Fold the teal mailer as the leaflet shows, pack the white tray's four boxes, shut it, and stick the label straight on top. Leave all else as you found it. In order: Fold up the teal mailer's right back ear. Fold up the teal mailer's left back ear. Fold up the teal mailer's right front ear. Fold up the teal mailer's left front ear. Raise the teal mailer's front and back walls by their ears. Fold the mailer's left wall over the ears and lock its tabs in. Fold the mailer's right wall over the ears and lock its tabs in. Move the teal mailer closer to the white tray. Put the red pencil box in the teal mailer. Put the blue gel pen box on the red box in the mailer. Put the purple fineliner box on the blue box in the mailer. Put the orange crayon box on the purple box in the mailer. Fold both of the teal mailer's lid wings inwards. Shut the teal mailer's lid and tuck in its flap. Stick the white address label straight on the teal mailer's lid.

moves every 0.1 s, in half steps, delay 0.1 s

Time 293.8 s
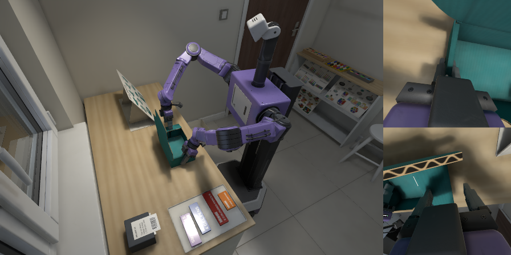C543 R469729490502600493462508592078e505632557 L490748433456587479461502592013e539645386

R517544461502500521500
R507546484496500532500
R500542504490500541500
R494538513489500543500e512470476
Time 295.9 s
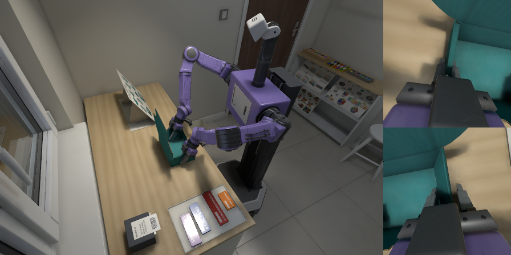C543 R468746486454587483461497592047e502632546 L490747434455587479461502592013e539644387

R495498504501500502460
R495498504501500502460
R495498504501500502460
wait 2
R496498506501502502460 L503504492497500497500
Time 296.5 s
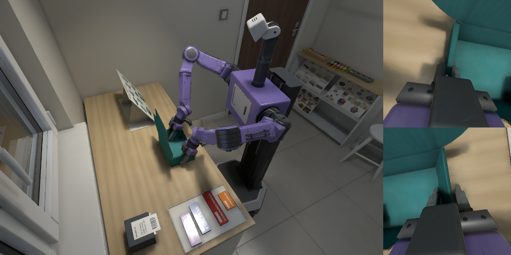C543 R468746486455588483461497592027e502632546 L490747434455587479461502592013e539645387

hold
hold
hold
hold
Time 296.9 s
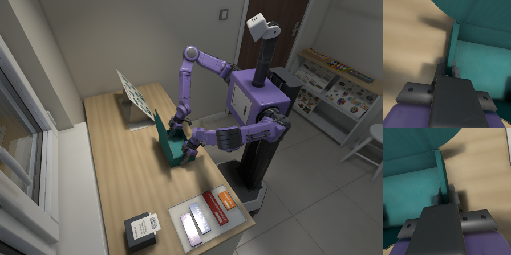C543 R468746487455588483461498592013e502632547 L490747434455587480461501592013e539645386

hold
hold
hold
hold
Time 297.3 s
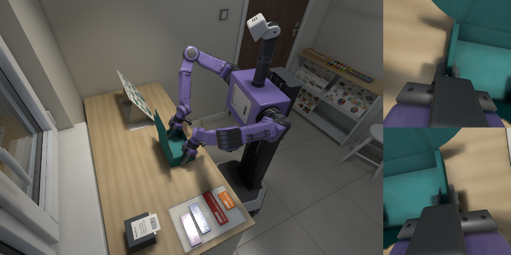C543 R468746487455588483461498592012e502632547 L490747434455587480461501592013e539645386

hold
R500504500501500504507
R500508500
R500514500
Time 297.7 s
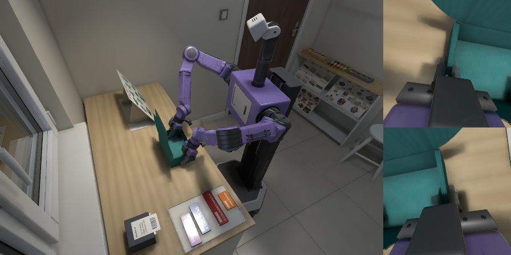C543 R468747487455588482460498592013e502632547 L490748433456587480461502592013e539644386

R498516501503502503507
R498520501
R498526501
hold
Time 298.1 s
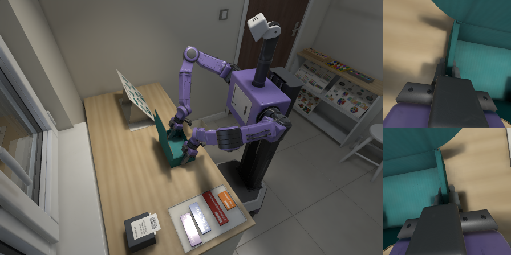C543 R468747487454587483460498592014e502633547 L490748433456587480461502592013e539645386

hold
hold
hold
hold
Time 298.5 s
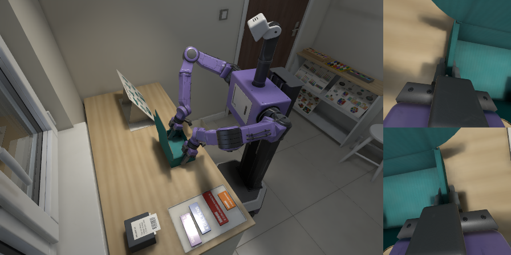C543 R468747487455587483461498592014e502633546 L491748433456587479461502592013e539645386

hold
R498524501501502504510
R498526501501502504505
R498526501
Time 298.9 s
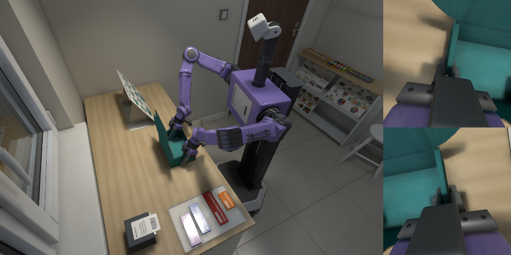C543 R468748487455588483461498592021e502633546 L491748433456587479461502592013e539645386

R498526501
hold
R497524503
R497518503
R497512503
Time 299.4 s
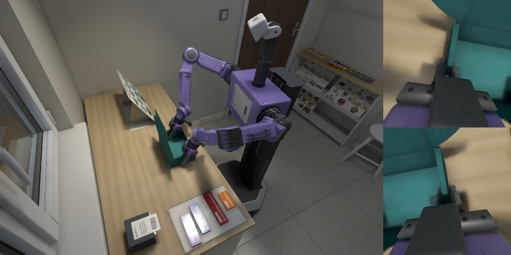C543 R468748486456588482460498592019e502633546 L491748433456587479461502592013e539645386

R496504501
R496500501
R496498501502502506500
hold
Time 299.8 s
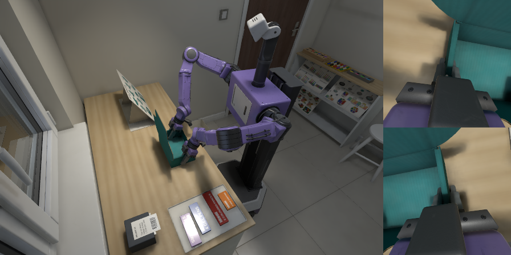C543 R468748487455588483461497592019e502633546 L491748433456587480461502592013e539645386

hold
R498504501
hold
hold
R498508501
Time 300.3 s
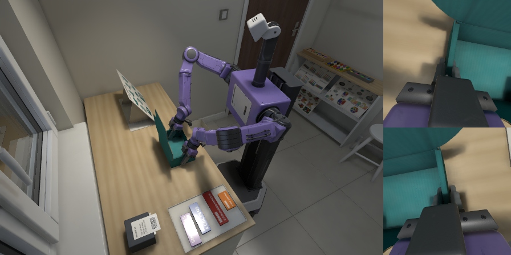C543 R468747487454587484461496592019e502633546 L490748433456587480461502592013e539645386

R498512501
R498514501
R498516501
R498520501
R498522501
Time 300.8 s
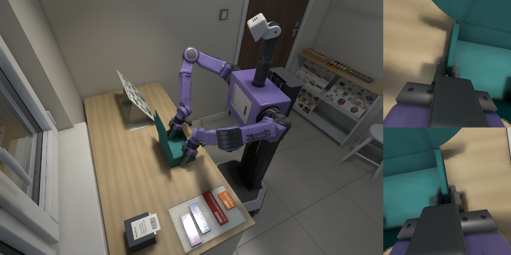C543 R468748487454587484461496592019e502633546 L490748433456587480461502592013e539645386

R498524501
R498526501
R498528501
R496530501
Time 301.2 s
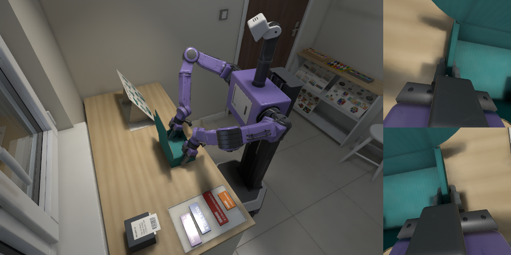C543 R468748487455588484460497592019e502633545 L491748433456587479461502592013e539645386

hold
hold
R496520501
R496512501
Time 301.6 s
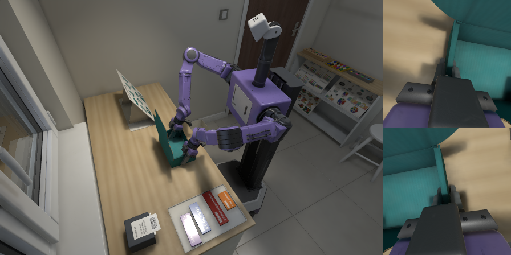C543 R468749487456588484460497592019e502633545 L491748433456587479461502592013e539645386

R496504501
R496498501
R496498500 L497502499
hold
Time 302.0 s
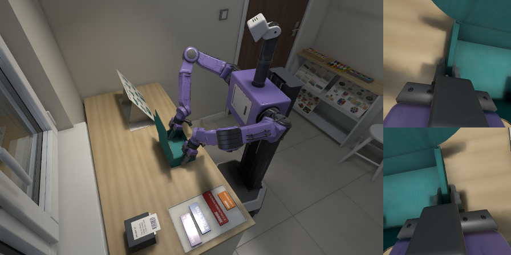C543 R468748487455588484461496592019e502632545 L491748433456587480461502592013e539645386

hold
R498504501
hold
hold
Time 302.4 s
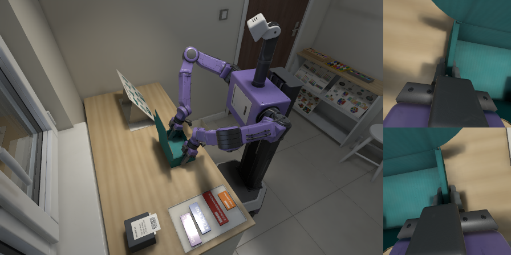C543 R468747487454587484461496592019e502633546 L490748433456587480461502592013e539645386

R498508501
R498512501
R498516501
R498518501
R499522503
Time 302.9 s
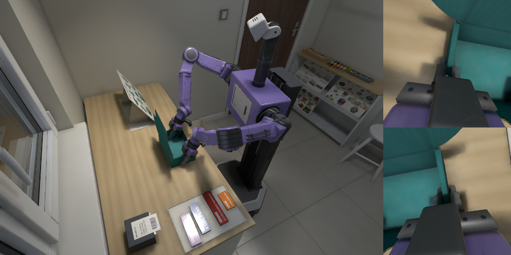C543 R468748487454587484461496592019e502633546 L491748433456587479461502592013e539645386

R499524503
R499528503
R498530501
R496532501
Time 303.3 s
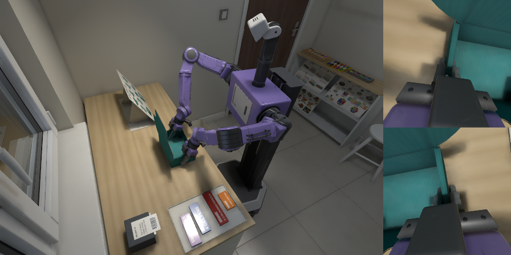C543 R468748487455588484460497592019e502633545 L491748433456587479461502592013e539645386

R496534501
R496534501
R496532501
R494524502
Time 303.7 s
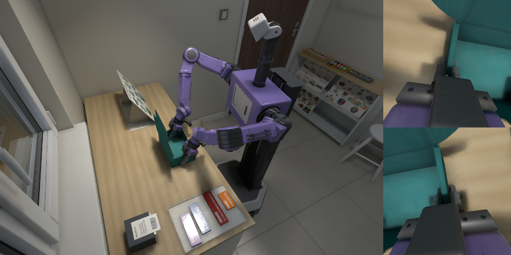C543 R469749487456589484460497592019e501633545 L491748433456587479461502592013e539645386

R494514502
R494504502
R494496502
hold
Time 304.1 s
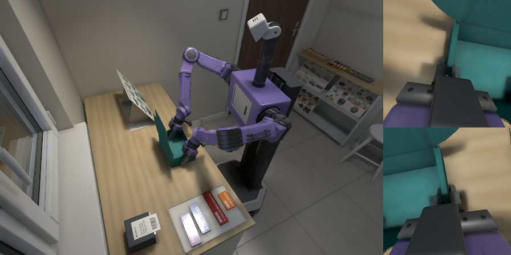C543 R468748487456589484460497592019e502633545 L491748433456587479461502592013e539645386

R496500500
hold
hold
R498504501
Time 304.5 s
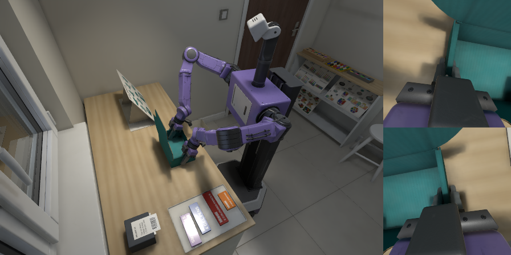C543 R468747487454588484461496592019e502633546 L491747433456587480461502592013e539645386

hold
R498504505 L499502498
R497504508 L500502496
R496504510 L502502495
R494504511 L501502493
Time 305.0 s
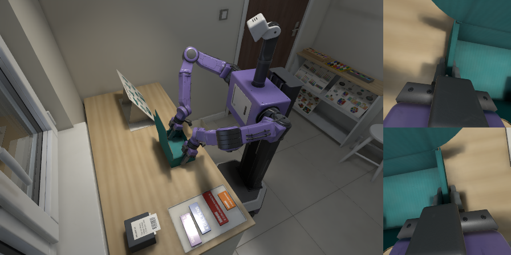C543 R468747487454587484461496592019e502633546 L490747433456587480461502592013e539644386

R496506510
R497510508
R497514508 L501504493
R497518508
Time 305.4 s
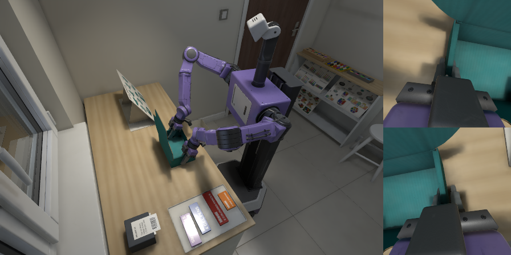C543 R468747487454587484461496592020e502633547 L491747433456587479461502592013e539644386

R497520508
R497524508
R497526508
R497526508
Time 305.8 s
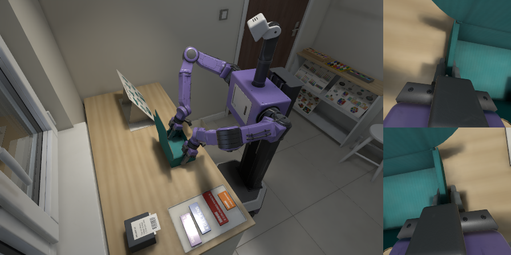C543 R468748487454587484461496592020e502633547 L491747433456587480461502592013e539644386

hold
R495524509
hold
hold
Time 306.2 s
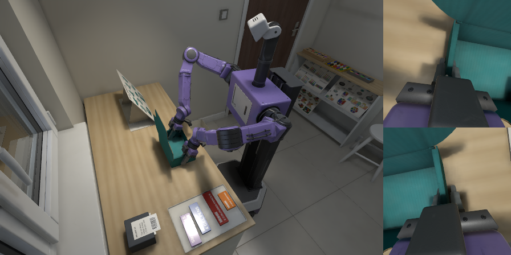C543 R468748487455588484461497592019e502633546 L491747433456587480461502592013e539645386

R495516504 L499502496
R496510501 L497502499
R499502498
R499498496 L497502499
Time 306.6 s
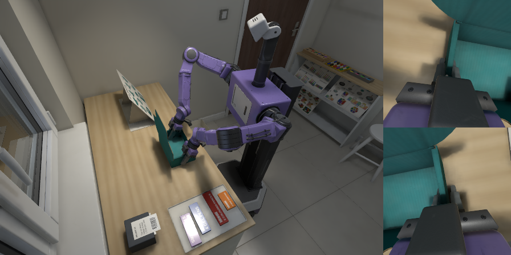C543 R468748487456588484461497592019e502633546 L491748433456587479461502592013e539644386

R499498496 L497502499
hold
R499502498
hold
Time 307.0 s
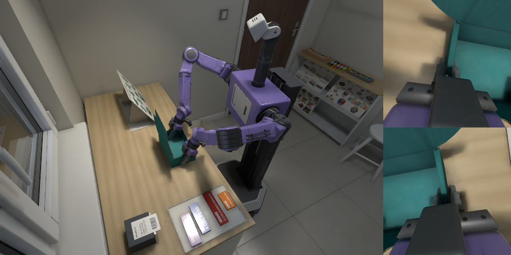C543 R468748487454587484461496592019e502633546 L491748433456587480461502592013e539644386

hold
R500502500500500500481
hold
hold
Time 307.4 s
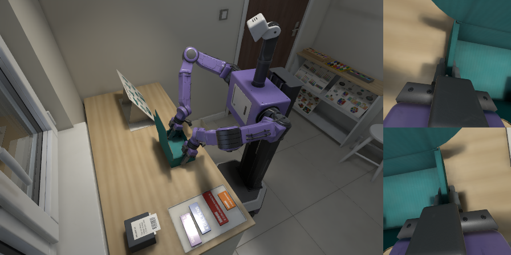C543 R468747487454587483461497592014e502633546 L490748433456587480461502592013e539644386

hold
R500490500503502501500 L499488498
R500466500 L499466498e509480494
R492450486503504503500 L489450483496502500500
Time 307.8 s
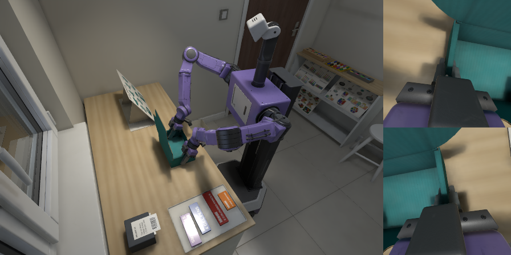C543 R468746487455587482461498592013e502632548 L490746433456587480461502592013e539643386

R481452464503506503500 L470452458497504499500
R469468445505510502500 L455468436497508499500
R464484437505510502500 L447484428497508499500
R471496449 L459494441
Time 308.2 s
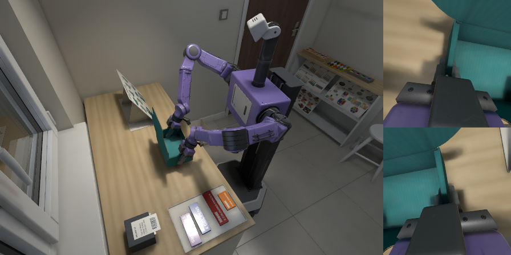C543 R465739480454587484464498593013e504628543 L485739426455587481465502594013e543640381

R484500472503504503500 L478498466496502500500
L494496490
hold
hold
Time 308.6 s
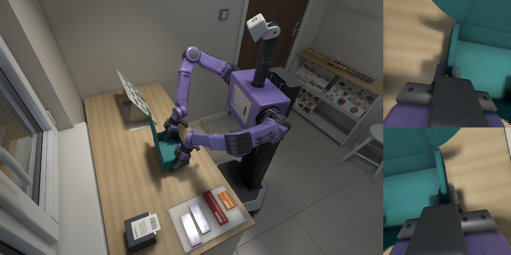C543 R462739475453587485466498594013e503628537 L481739421454587482467502594013e546641377

R498500501
hold
hold
R501496502 L500496500
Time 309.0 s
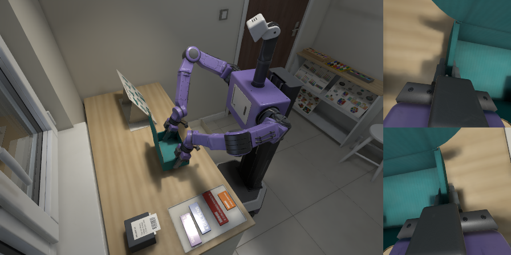C543 R461739475453587485466498594013e503628537 L481739421454587482466502594013e546640377

R501484502e503480486 L500484500e498488501
R500468500e503462486 L502466499e498470501
R500448500e504446488 L502448499e499452503
R501440502e505440491 L502438499e500442504
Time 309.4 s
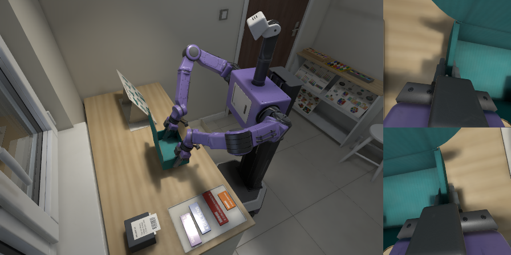C543 R461735475453587485466498594013e504625537 L481735421454587482466502594013e546639376

R501442502e503442492 L500440500e498444505
R501446502e503444490 L500444500e496444506
R500450500e500448489 L500450500e496446506
R500450500e502446488 L502450499e496446506
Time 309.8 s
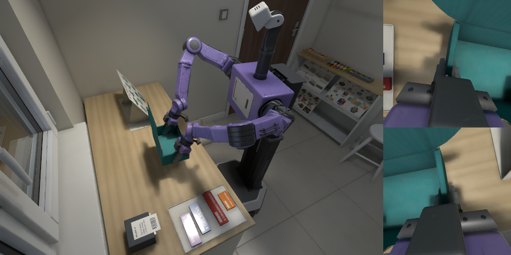C543 R462725475453587485466498594013e504616537 L481725421454587482467502594013e547629376

R500450500e501448491 L502448499e496446506
R501454502e500450489 L502454499e494450507
R501470502e497464488 L500468500e492462507
hold
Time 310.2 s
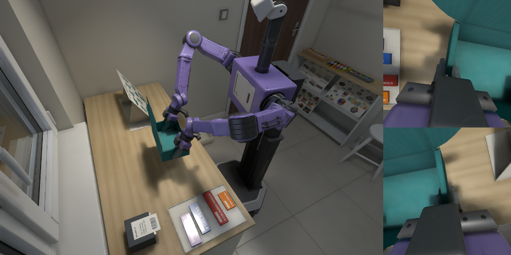C543 R462717475453587485466498594013e504607537 L481717421454587482466502594013e547620376

hold
R498500501
hold
hold
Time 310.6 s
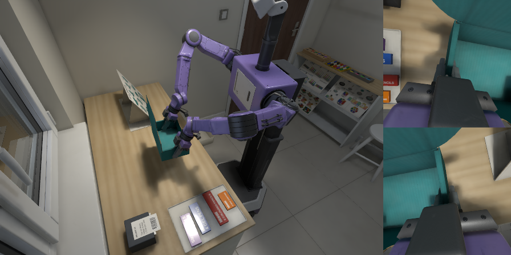C543 R461716475453587485466498594013e504605537 L481716421454587482467502594013e546618377

hold
B501500505
B503500518
R500500500 L501500497 B507500537
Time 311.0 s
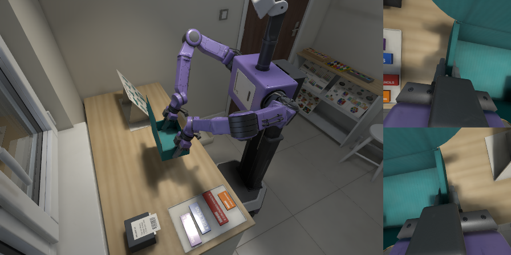C543 R461716474453587484465498594013e503605536 L481716420454587482466502594013e546618376

L502500495 B511501554
R500500494 B513501565
L501500493497498497500 B513501567
B511501560
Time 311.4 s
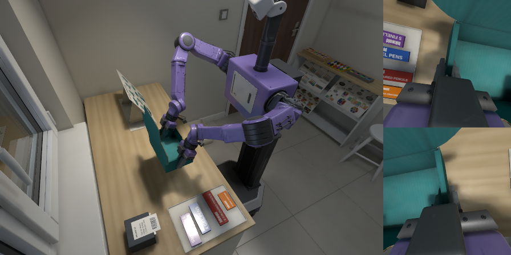C543 R460716448457587477449498586013e491605516 L489716398458587474450502587013e562618366

B509500547
L501496504495500498500 B506500529
R499500507503502503500 L500498504
L498500505
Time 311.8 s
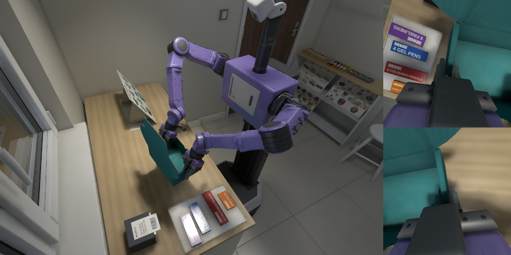C543 R462716434459587473442498581013e486605505 L495716387461587470442502582013e570618362

hold
R500498504 L501498502
hold
hold
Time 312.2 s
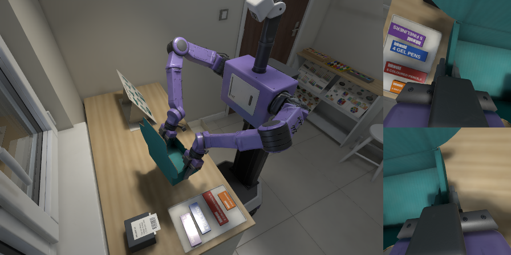C543 R462716435459587473442499581013e486605505 L495716388461587470442502582013e570618363

R500500500
hold
hold
R501522502503500501500 L503522501497500499500
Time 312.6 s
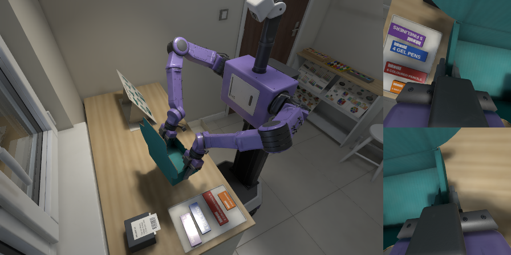C543 R462716435459587473442498581013e486605505 L495716388461587470442502582013e570618362

R501546502 L504546500497500497500
R501576504504502500500 L504576500
R499590503 L501590497e470556510
R499600503 L502600499e471566509
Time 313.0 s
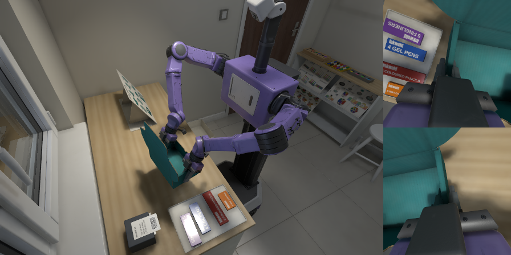C543 R462724435460587473442499581013e484609503 L495724388461587471442502582013e567621363

R499600503 L502600499
R501592502 L504594499
R501580502 L502582499
R499554503 L502556499
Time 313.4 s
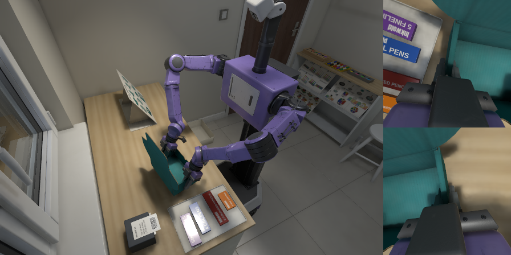C543 R462741435460588473442499581013e481623499 L495741388462588471443502582013e563633365

R499530503 L502530499
R501512502 L504512499
R501508502 L504508499
hold
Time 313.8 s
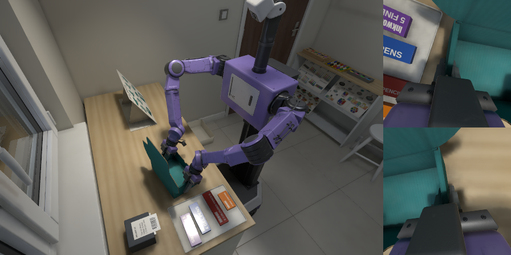C543 R462747435460587473442499581013e481630497 L495747388461587471442502582013e561638367

hold
hold
R499502503503502503540 L501502497497500497540
R499502503503502503540 L501502497497500497540
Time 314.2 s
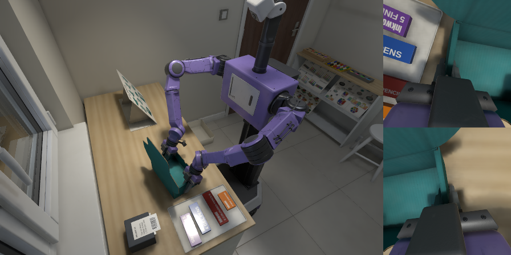C543 R462747435460587473442498581018e481630497 L495748387461587470443502582031e561639367

R499502503503502503540 L500502500497500499533
R500502500503500501515
hold
hold
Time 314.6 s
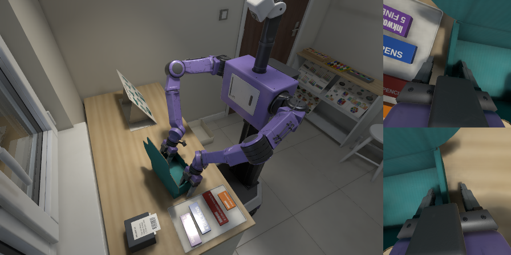C543 R462747435459587474442497582064e481630497 L495748387462587470443503582064e561639367

R500498500 L498496501
R500476500 L498472501
R500446500e500480504 L498440501e514462488
R500410500e506426519 L499404498500500500500
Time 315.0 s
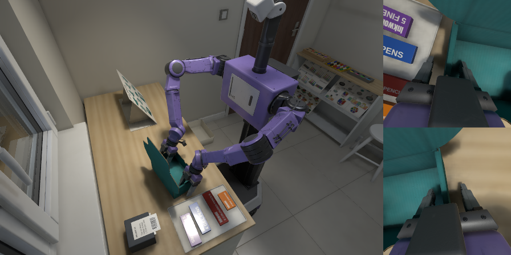C543 R462746435459587475442496582064e481629496 L495745387462587470443504582064e561638367

R501390504499498498500 L506386498499504498500
R506388515505490496500 L516394491499514496500
R509404529512480493500 L531418485498526490500
R512434540518470491500 L541456479498536486500
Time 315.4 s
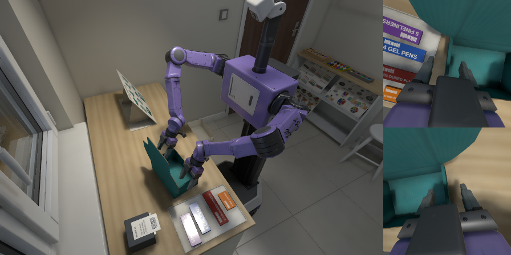C543 R462728437460588474440496580064e483615501 L497727387462588471447505584064e566625363

R515462548519466488500 L546482475498542486500e560476467
R516482552520464485500 L548500474498544486500e558490468
R515488552520464485500 L548504474498544486500e555492471
R515486552521462487500 L549504476498544484500e549488478
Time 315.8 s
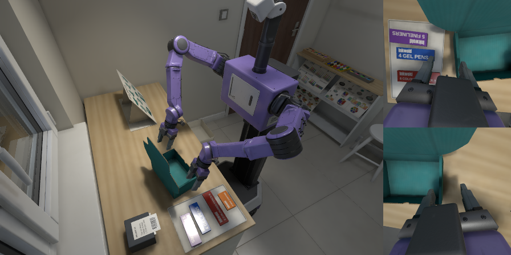C543 R465721445472593477425493565064e486603507 L504724382463590479470509595064e576620358

R515486554519462488500 L549504476498544484500
R516486556521462487500 L550504475498544484500
R515488554521462487500 L550504475497542486500
R515488554521462487500 L547506477497542486500
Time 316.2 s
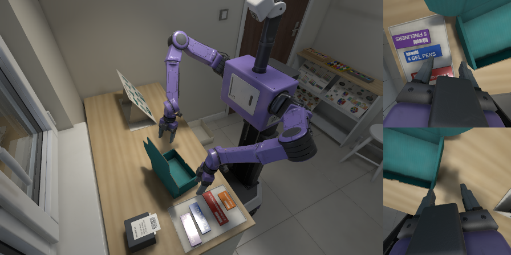C543 R468718455485598484410493543064e485601519 L514724377468594488500513599064e586617353

R515488554520462485500 L545508478498542484500
R515486554520464485500 L539508480498544484500e529496492
R515486554519464488500 L537510481498544484500
R513488549517468489500 L532510483497544486500
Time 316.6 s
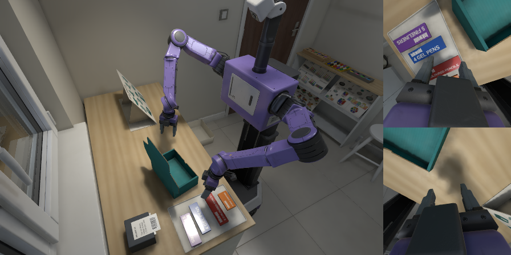C543 R471716463495600492403497524064e484603526 L521726374473596493524513596064e591616352

R509488539516474491500 L529514482496544484500
R505494524510484494500 L526514485498544484500
R503498512506492498500 L523516487498544484500
L521516487498544486500e506518493
